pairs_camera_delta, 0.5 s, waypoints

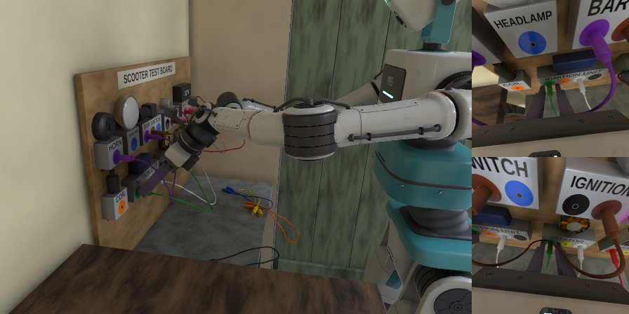R -198 16 1093, -69 63 35, 18 -32 93, 26. L -229 81 902, -67 66 34, 17 -31 94, 26. Base. Camera 1320, 3 -94 -33

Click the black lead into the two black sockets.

R: position x=+24 y=-9 z=-8 rotation rx=-0.1 ry=-0.3 rz=+0.0 | L: position x=+27 y=-10 z=-9 rotation rx=+0.3 ry=+0.0 rz=+0.0 | base forward=+0 left=+0 turn_left=+0.0
